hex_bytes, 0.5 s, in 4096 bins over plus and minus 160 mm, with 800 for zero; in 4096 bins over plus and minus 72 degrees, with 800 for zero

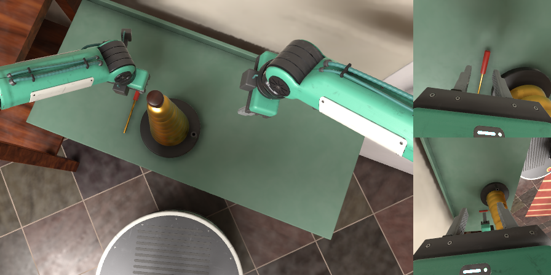R 91 781 203, -25 97 5, -22 -1 -98, 60. L -197 1022 290, 0 100 1, 96 0 -28, 43. Base. Camera 1081, 1 99 14, 100 -1 0

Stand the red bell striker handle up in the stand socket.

7F98017FF80080080073E7E4849A058017F980DB0B800800800
